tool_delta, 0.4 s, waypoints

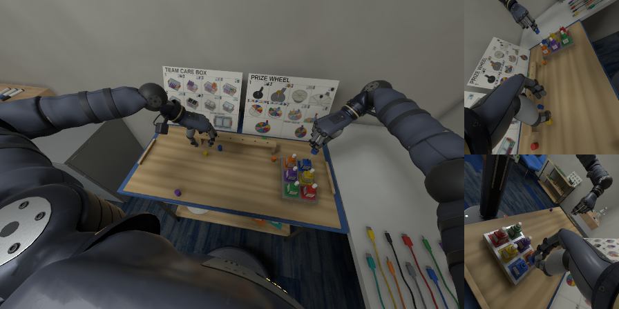R 323 445 379, -7 100 -3, -95 -8 -30, 3, tips 15 36 124, 24 55 126, 6 53 125, -10 43 56, -22 42 51. L -109 434 385, 0 100 0, -98 0 -21, 34, tips 14 -22 125, 24 -72 126, 6 -72 125, -10 -40 66, -22 -39 60. Base. Head 23 53. Camera 625, 0 79 61, 100 0 0

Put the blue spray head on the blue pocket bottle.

R500497535499500500497t503514495i498490496m500498499r500500500l500500500 L501499500500500500499t500499500m500501500r500499500l500499499 B500500500
